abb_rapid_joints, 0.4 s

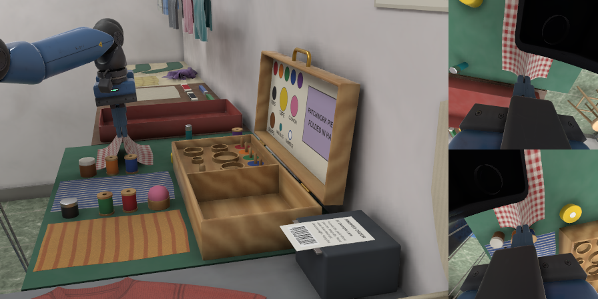R joints -48 22 75 -2 -95 -42, 421 151 847, 5 0 -100, 100 0 5, 2. L joints 11 -3 108 0 -102 -101, 421 278 848, 5 0 -100, -100 0 -5, 2. Torso joints 725. Base. Camera 453 -1056 1177, 17 94 -31, 98 -19 -3
T_ROB_R: MoveAbsJ [-48.0,22.4,74.6,-2.2,-94.7,-42.1], vmax, fine, tool0;
T_ROB_R: g_MoveTo 1.9;
T_ROB_L: MoveAbsJ [10.7,-3.0,107.8,0.5,-101.7,-100.6], vmax, fine, tool0;
T_ROB_L: g_MoveTo 1.9;
Set_torso [725.2];
Set_base [0.0,0.0,0.0];

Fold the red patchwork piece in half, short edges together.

T_ROB_R: MoveAbsJ [-45.3,27.0,72.9,-5.7,-94.3,-45.3], vmax, fine, tool0;
T_ROB_R: g_MoveTo 1.6;
T_ROB_L: MoveAbsJ [9.7,3.0,106.8,1.2,-101.7,-99.4], vmax, fine, tool0;
T_ROB_L: g_MoveTo 1.6;
Set_base [-0.1,0.2,0.0];
